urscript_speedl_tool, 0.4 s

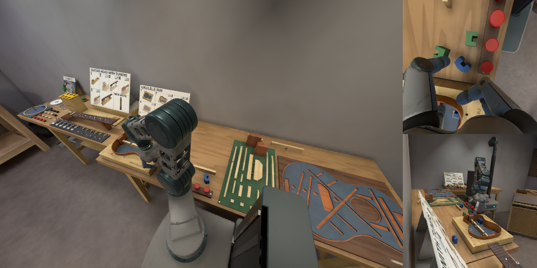R -231 617 424, 12 99 8, -84 14 -52, 79, tips 0 -68 157, -22 0 126, 0 30 158, -100 0 149. Base. Head -69 43. Camera 694, 0 68 73, 100 0 0

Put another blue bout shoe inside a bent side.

speedl(in_tool([0.000, 0.000, 0.001, 0.00, -0.01, 0.00]), a=5)
rq_move(147)
set_thumb([0.000, 0.000, 0.000])
set_index([-0.003, 0.000, -0.020])
set_middle([0.000, -0.035, -0.001])
set_ring([-0.017, 0.000, -0.005])
set_base([0.000, 0.000, 0.000])
set_head([0.00, 0.00])
